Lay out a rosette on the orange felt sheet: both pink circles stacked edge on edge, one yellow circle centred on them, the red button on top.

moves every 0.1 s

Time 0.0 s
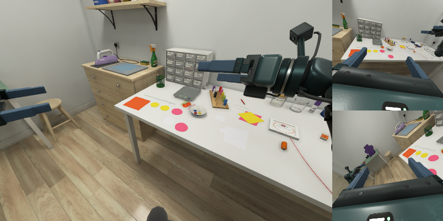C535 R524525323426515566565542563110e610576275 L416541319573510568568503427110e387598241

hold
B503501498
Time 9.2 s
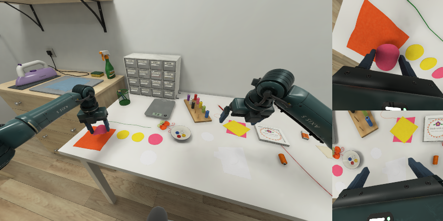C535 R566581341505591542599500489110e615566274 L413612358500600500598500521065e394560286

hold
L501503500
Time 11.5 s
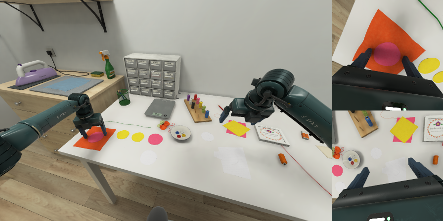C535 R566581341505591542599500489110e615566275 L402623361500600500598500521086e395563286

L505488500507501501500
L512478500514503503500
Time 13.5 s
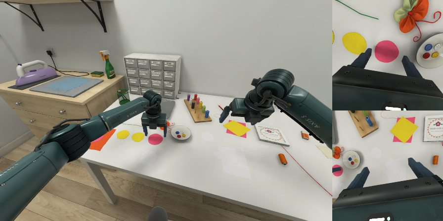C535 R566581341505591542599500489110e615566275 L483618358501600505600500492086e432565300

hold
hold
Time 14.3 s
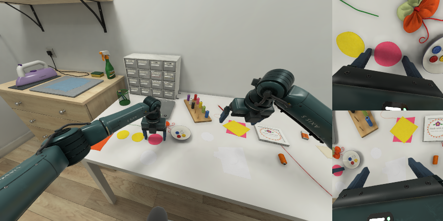C535 R566581341505591542599500489110e614566275 L482624358500600505600500492086e431567299

L500504500500500500500
hold
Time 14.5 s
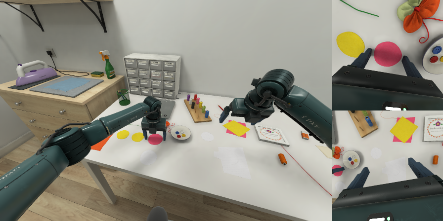C535 R566581341505591542599500489110e615566275 L482624357500600505600501492086e432567299

L500504500500500499479
L500503500500500500500
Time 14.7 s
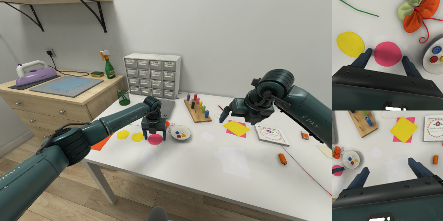C535 R566581341505591542599500489110e615566275 L482624358500600505600501492081e432567299

L500502500
hold
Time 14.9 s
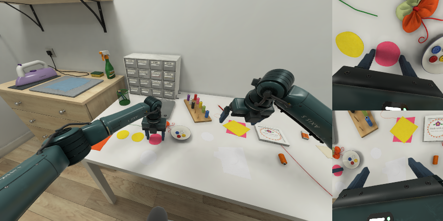C535 R566581341505591542599500489110e614566275 L482624357500600505600501492065e432567299

hold
L499502500497500500500
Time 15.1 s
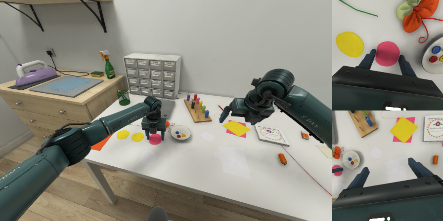C535 R566581341505591542599500489110e615566275 L482624357500600505600501492065e432567299

L499503500495500501500
L499503500496500501500
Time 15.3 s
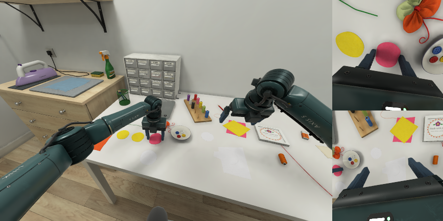C535 R566581341505591542599500489110e614566275 L482624357499600502600501492065e434567299

L499503500498500500500
hold
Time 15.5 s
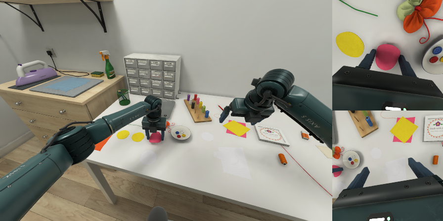C535 R566581341505591542599500489110e614566275 L482624357499600500600501492065e434566299

hold
L497494500500499500500
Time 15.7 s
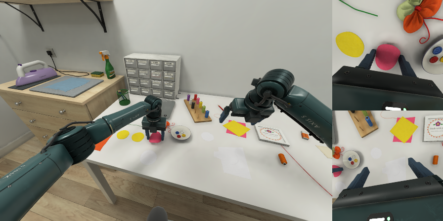C535 R566581341505591542599500489110e614566275 L482624357499600500600501492065e435566299

L493485500500498500500
L485474501500497500500
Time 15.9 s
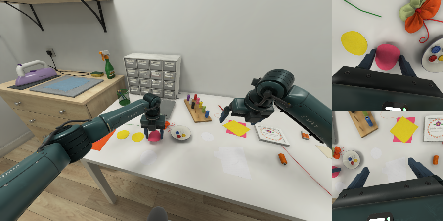C535 R566581341505591542599500489110e615566274 L480620357499600500600501494065e433565299

L476471500500496500500
L463477501500495500500
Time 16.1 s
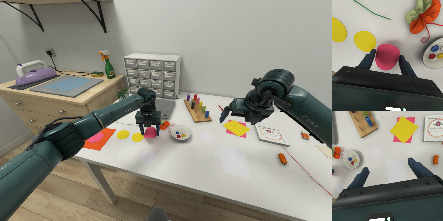C535 R566581341505591542599500489110e614566275 L474614357499600501600501497065e428563299

L452486501499494500500
L446494501499494500500
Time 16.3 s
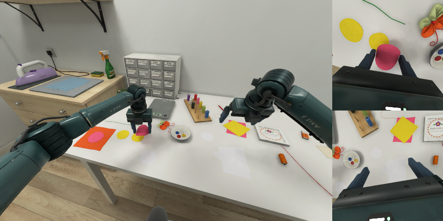C535 R566581341505591542599500489110e614566275 L466612357499600500600501500065e420562298

L446498501500494500500
L445501500500494500500
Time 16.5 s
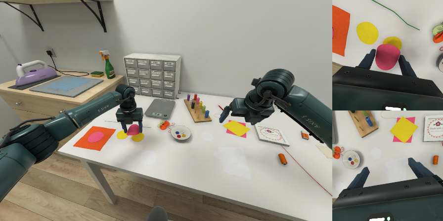C535 R566581341505591542599500489110e615566274 L452612358499600500600501506065e413562296

L445501500500494500500
L445500501500494500500
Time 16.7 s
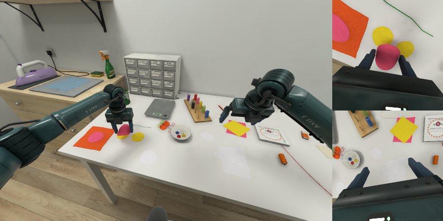C535 R566581341505591542599500489110e615566274 L441612357499600500600501510065e406562293

L446500501500494500500
L447500501500494500500
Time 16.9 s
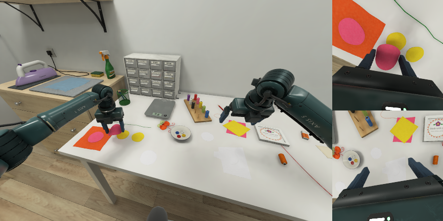C535 R566581341505591542599500489110e615566274 L429612358500600500599500514065e400561290

L449500501500494501500
L456500501500495501500
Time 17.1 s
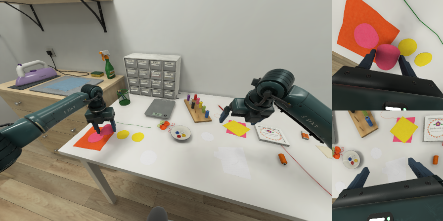C535 R566581341505591542599500489110e615566274 L419612358499600500598501518065e396560287

L465501501500497500500
L480504500500498500500
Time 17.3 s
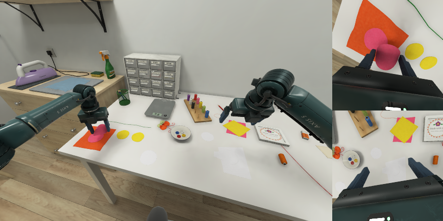C535 R566581341505591542599500489110e615566274 L414612358499600500598501520065e393560286

L493508500
hold
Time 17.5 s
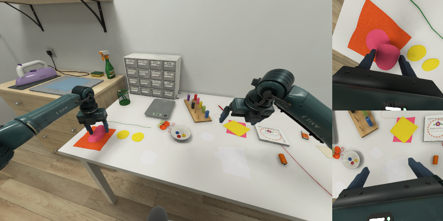C535 R566581341505591542599500489110e615566274 L412614358499600500598501521065e393560285

hold
hold
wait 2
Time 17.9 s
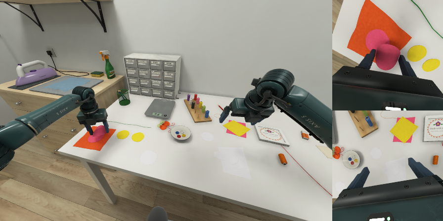C535 R566581341505591542599500489110e615566275 L412614358499600500598501521065e393561285

L490505502
L480509505
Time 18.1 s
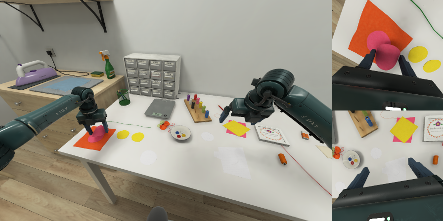C535 R566581341505591542599500489110e614566275 L409615358499600500598501521065e393561285

L476513505
L480515505
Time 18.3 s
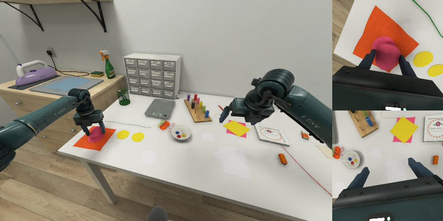C535 R566581341505591542599500489110e615566274 L404618360499600500598501521065e393561285

L488515503
L495513501
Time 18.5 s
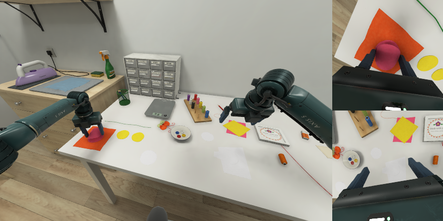C535 R566581341505591542599500489110e615566275 L402620360499600500598501521065e394562286

L499507500
L500503500
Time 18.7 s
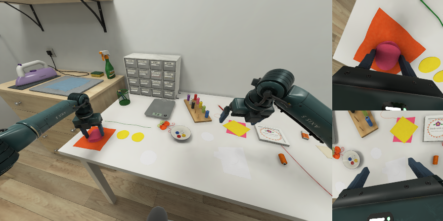C535 R566581341505591542599500489110e615566275 L402622360499600500598501521065e394563286

hold
hold
L500500500500500500521
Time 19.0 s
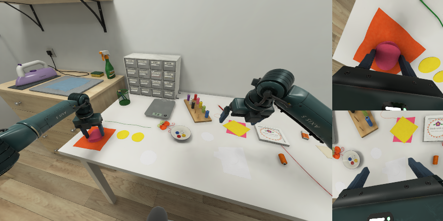C535 R566581341505591542599500489110e615566275 L402622360499600500598501521065e394563286

hold
hold
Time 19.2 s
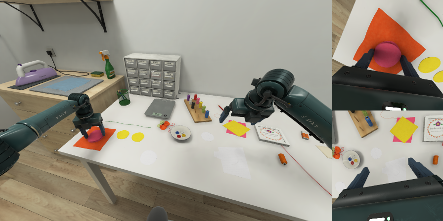C535 R566581341505591542599500489110e615566275 L402623360499600500598501521079e394563286

hold
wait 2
L501498500
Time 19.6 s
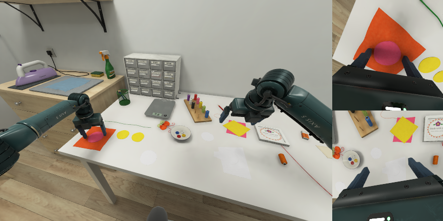C535 R566581341505591542599500489110e615566275 L402622360499600500598501521086e394563286

L504491500500501500500
L508483501501501500500
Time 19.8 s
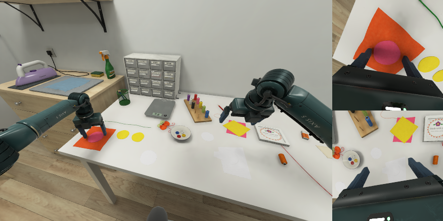C535 R566581341505591542599500489110e615566274 L403622360499600500598501521086e394562286

L519480503501502500500
L530483504501503500500
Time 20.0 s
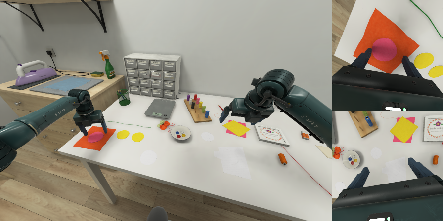C535 R566581341505591542599500489110e615566275 L406617361499600501598501519086e394561286

L541491506501503500500
L544497507502503500500
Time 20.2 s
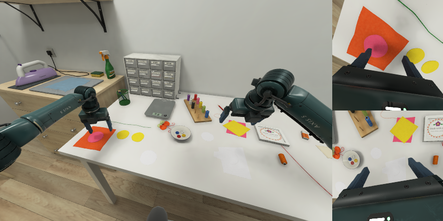C535 R566581341505591542599500489110e615566275 L414615362499600502599501517086e396560288

L546502507502503500500
L544503507502503500500
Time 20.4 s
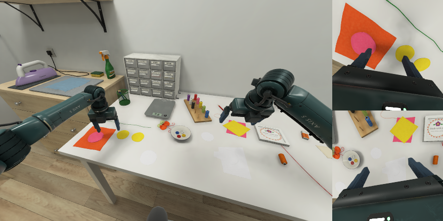C535 R566581341505591542599500489110e615566275 L424615363499600503599501515086e400561290

L538504506e521505510
L529503505501502500500e518506507
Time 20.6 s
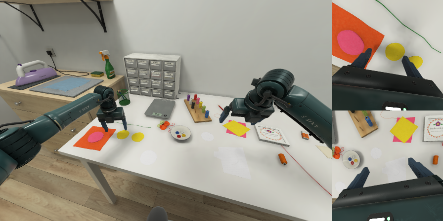C535 R566581341505591542599500489110e614566275 L432615365499600505599501513086e405562292

L517506502
L506509500
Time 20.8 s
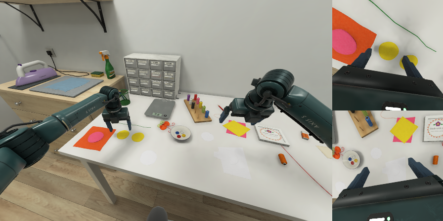C535 R566581341505591542599500489110e614566274 L436616365499600505599501512086e408563293

hold
L499503500
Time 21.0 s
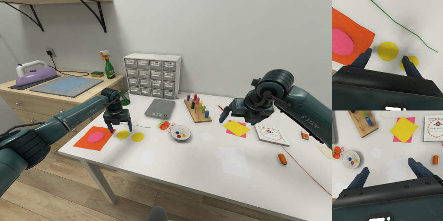C535 R566581341505591542599500489110e615566274 L436618365499600505599501512086e408564293

hold
hold
L500508500500500500490
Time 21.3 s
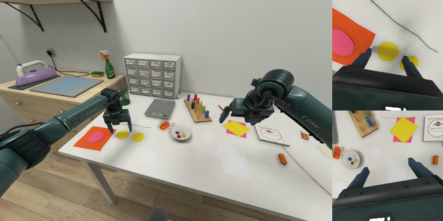C535 R566581341505591542599500489110e615566274 L436618365499600505599500512086e408564293

L500516500
L501518500
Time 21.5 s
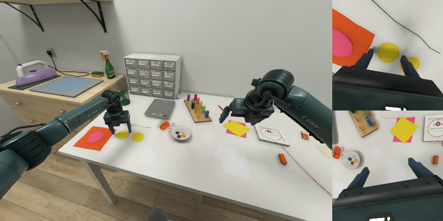C535 R566581341505591542599500489110e615566274 L436622365499600505599500512076e408565293

L501514500
hold
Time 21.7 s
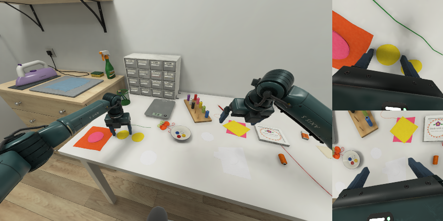C535 R566581341505591542599500489110e615566274 L437624365499600505599501512076e409566293

L500504500
hold
L500504500500500500500
L500504500500500500478
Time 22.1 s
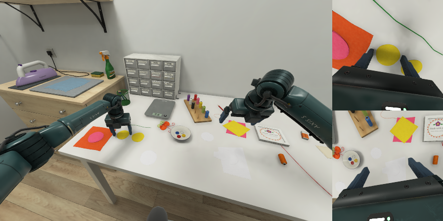C535 R566581341505591542599500489110e615566275 L436624366499600505599501512076e409566293

L500503500
L500502500
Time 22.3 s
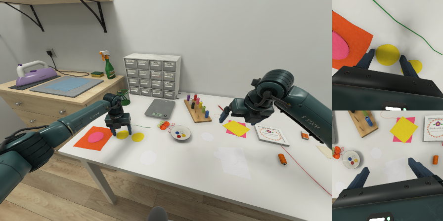C535 R566581341505591542599500489110e615566275 L436624366499600505599501512067e409566293

hold
hold
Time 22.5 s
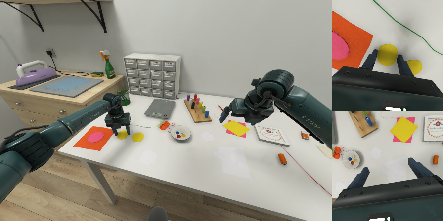C535 R566581341505591542599500489110e615566275 L436624366499600505599501512055e409566293

L500502500497500500500
L500503499495500500500
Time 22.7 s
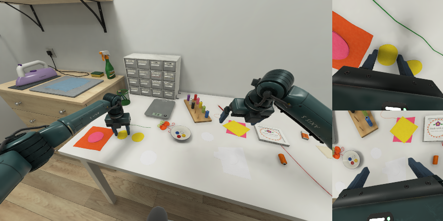C535 R566581341505591542599500489110e615566275 L437624366499600504599501512054e410566294

L500503499496500500500
L500503499498500500500
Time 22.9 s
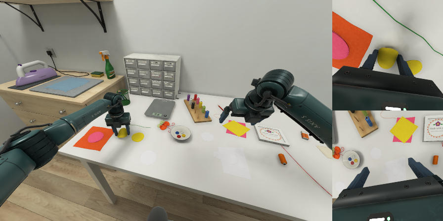C535 R566581341505591542599500489110e614566274 L436624366499600501599501512054e412565294

hold
hold
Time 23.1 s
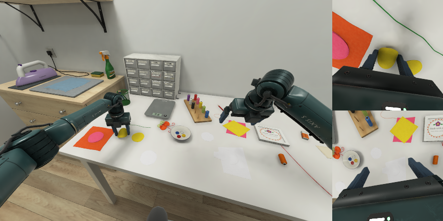C535 R566581341505591542599500489110e615566275 L437624366499600500599501512054e412565295

L497494499
L494484498499498500500
